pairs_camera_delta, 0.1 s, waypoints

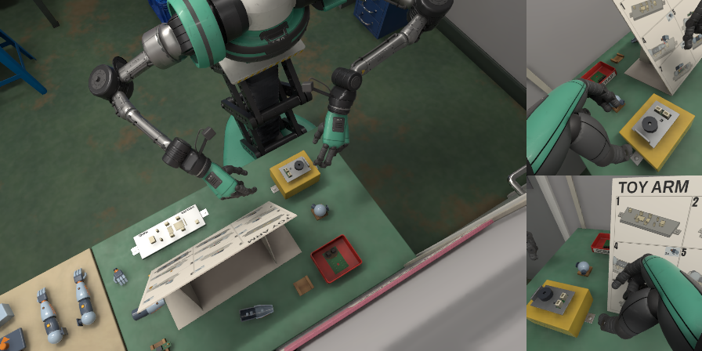R -42 16 999, 62 0 79, 48 79 -38, 26, tips 15 18 124, 15 76 125, 6 43 74, -10 40 66, -21 39 59. L 159 -71 1019, -25 45 86, -6 -89 45, 59, tips 15 -10 124, 24 -84 126, 6 -84 126, -10 -40 66, -21 -39 60. Base. Camera 1070, -6 -40 -91

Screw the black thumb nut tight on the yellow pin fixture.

R: position x=+0 y=+0 z=+0 rotation rx=-0.3 ry=-0.5 rz=+0.1 grip=-1 thumb thumb_x=+0 thumb_y=+0 thumb_z=+0 index index_x=+0 index_y=+0 index_z=+0 middle middle_x=+0 middle_y=+0 middle_z=+0 ring ring_x=+0 ring_y=+0 ring_z=+0 little little_x=+0 little_y=+0 little_z=+0 | L: position x=+40 y=-14 z=-9 rotation rx=-1.2 ry=-18.2 rz=-5.7 grip=+1 thumb thumb_x=+0 thumb_y=+0 thumb_z=+0 index index_x=+0 index_y=+0 index_z=+0 middle middle_x=+0 middle_y=+0 middle_z=+0 ring ring_x=+0 ring_y=+0 ring_z=+0 little little_x=+0 little_y=+0 little_z=+0 | base forward=+0 left=+0 turn_left=+0.0
